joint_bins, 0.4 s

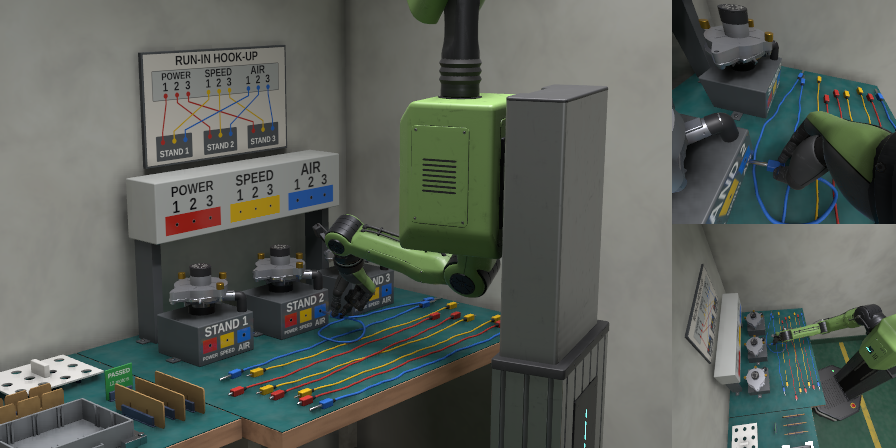R joints 10 29 93 -95 119, 490 -426 49, 42 8 -90, -36 -90 -25, 1, tips 16 35 124, 17 57 125, 6 45 63, -10 44 55. Torso joints 714. Base. Camera -566 1564 733, 46 -86 -21, -88 -47 -1

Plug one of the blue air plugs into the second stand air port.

134 127 121 130 126 1 128 128 128 128 128 128 128 128 128 128 128 128 128 128 128 128
